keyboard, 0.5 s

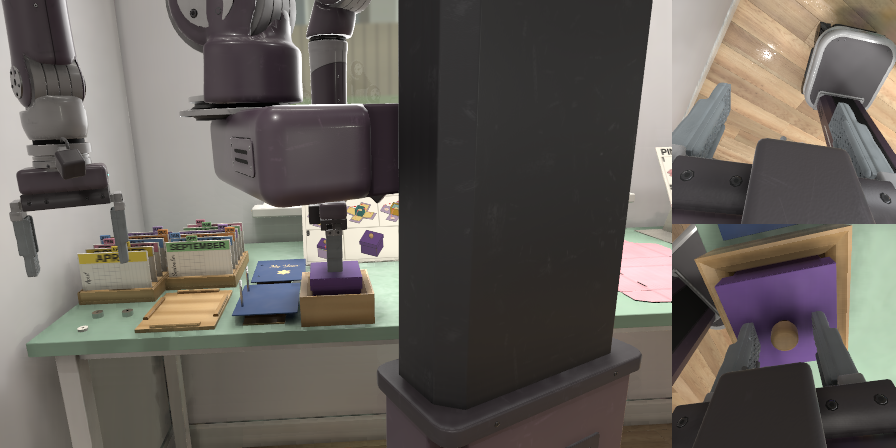R -12 270 831, 0 100 0, -4 0 100, 51. L -347 169 561, 0 100 0, 90 0 44, 94. Base. Camera 375, -1 23 97, 100 3 0

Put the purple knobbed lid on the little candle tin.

R> r25
